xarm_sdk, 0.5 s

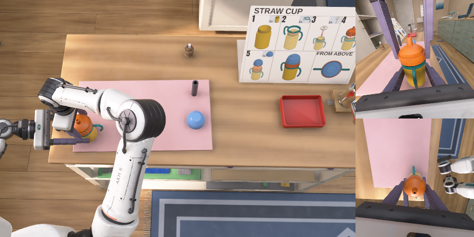R 451 -236 118, 0 0 -100, -87 50 0, 71. L 449 -241 58, -28 -90 -32, -96 30 0, 67. Camera -8 -388 1177, 31 -14 -94, -39 -92 0
right.set_servo_cartesian([450.7, -236.5, 117.5, -179.9, 0.0, -120.0])
right.set_gripper_position(474)
left.set_servo_cartesian([449.1, -240.5, 57.6, 179.4, -71.1, -106.6])
left.set_gripper_position(443)

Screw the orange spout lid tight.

right.set_servo_cartesian([451.1, -236.6, 117.7, -180.1, 0.0, -113.2])
right.set_gripper_position(541)
left.set_servo_cartesian([449.4, -240.2, 57.6, 179.9, -71.1, -106.9])
left.set_gripper_position(384)
